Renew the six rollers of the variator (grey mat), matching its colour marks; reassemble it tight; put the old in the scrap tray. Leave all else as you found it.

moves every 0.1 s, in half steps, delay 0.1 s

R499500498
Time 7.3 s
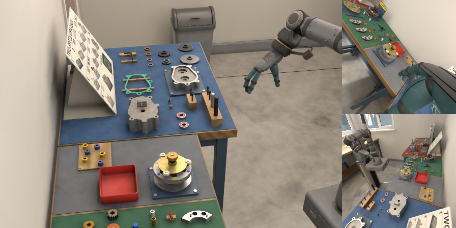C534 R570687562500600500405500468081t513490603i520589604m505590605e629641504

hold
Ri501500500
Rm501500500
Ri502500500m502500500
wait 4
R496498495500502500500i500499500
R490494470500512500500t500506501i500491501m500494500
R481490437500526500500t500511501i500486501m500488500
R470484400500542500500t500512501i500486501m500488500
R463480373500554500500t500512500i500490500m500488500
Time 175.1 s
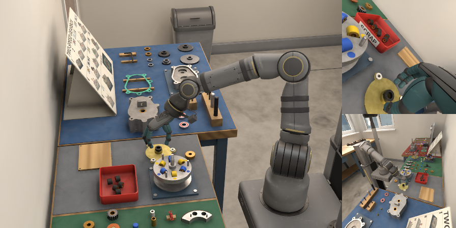C534 R489735553500600500402500481037t512514605i520563606m505564605e587663548

R500518500t500501500i500499500m500498500
R500518500t500503500i500498500m500498500
R499518498t500509498i500496499m500496499
R499518498t500501500i500501500m500499500
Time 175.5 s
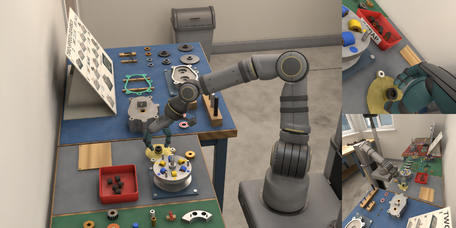C534 R489737553500600500402500481033t513516605i520561605m505562605e586663549

R497516500
R498512501
Rm500501500
hold
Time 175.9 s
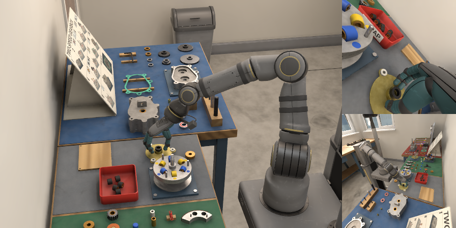C534 R488740553500600500402500481032t513517604i520562605m505561605e585664550

hold
hold
Rt500505500i500495500m500496500
hold
Rt500505500i500495500m500496500
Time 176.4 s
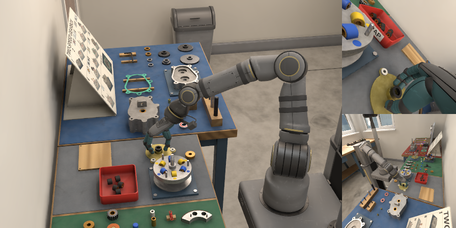C534 R489740553500600500402500481029t513519605i520560605m505560605e585664550

Rt500505500i500495500m500496500
Rt500504500i500495500m500496500
Rt500499500i500499500m500498500
Rt500506498i499497499m500498499
Rt501513496i499494498m500496498
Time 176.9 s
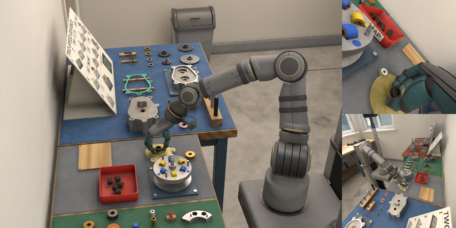C534 R489740553500600500402500481022t513521605i520556606m505556605e585664550

Rt502518495i499492498m500494498
Ri499492498m500494498
R499482498m499493497
R499452498i499491497m499492497
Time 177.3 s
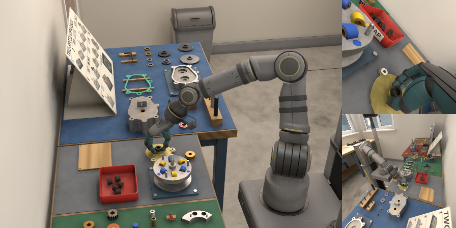C534 R489740553500600500402500481019t513524604i520555606m506556605e585664550

R501422492
R506400478
R512394456500502500500
R520400433
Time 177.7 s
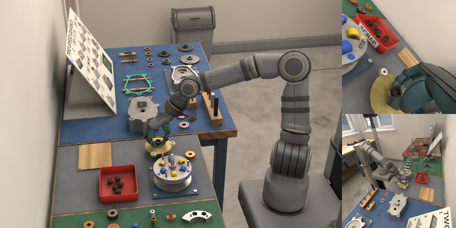C534 R489729551500600500402500481019t513524604i521555605m505556605e589661545

R526412414502504499500
R530420403
R534426398
R532426396499504498500
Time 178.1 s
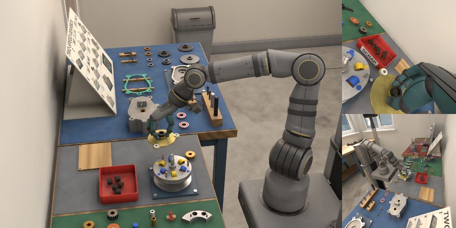C534 R493715539500600501401500483019t513524604i521554605m505556605e596658537

R534440398
R530464400500504500500
R525496416
R517526445500502500500
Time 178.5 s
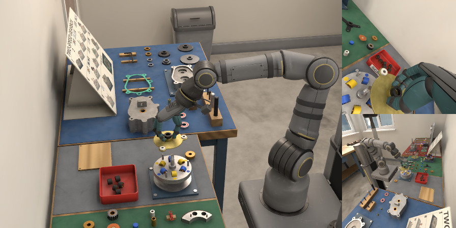C534 R498707525500600500401500485019t513524604i521554605m505556605e601659534

R509536471
R503528490
hold
hold
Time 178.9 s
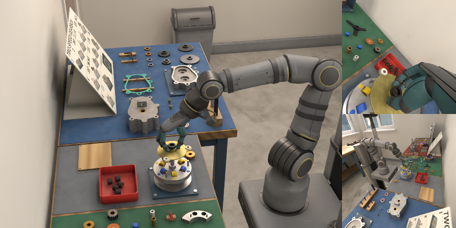C534 R500711518500600501401500486019t513524604i521554605m505556605e603659533

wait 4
R497498500
hold
hold
hold
R498508501500502500500
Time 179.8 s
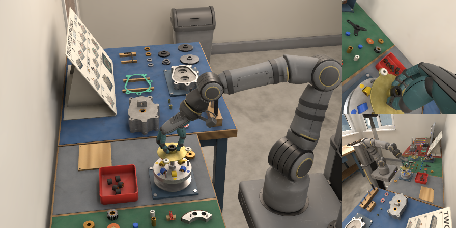C534 R500711518500600500401500486019t513524604i521554605m505556605e603659533

R498518501500504500500
R498528501500506500500e498500501
R498532501
R498532501
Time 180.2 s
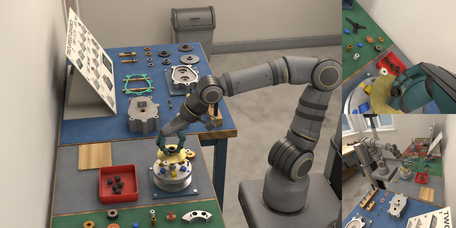C534 R500714518500600500401500488019t513524604i521554605m505556605e603658533

R498530501
R500522500
hold
hold
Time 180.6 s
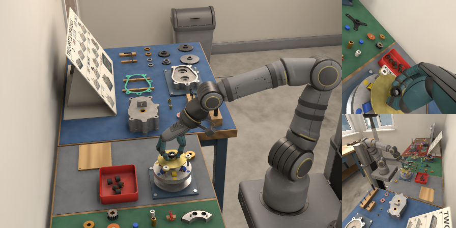C534 R500719518500600500401500488019t513524604i521554605m505555605e602658533

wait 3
R497500500
R497502500
R498506501
R498508501
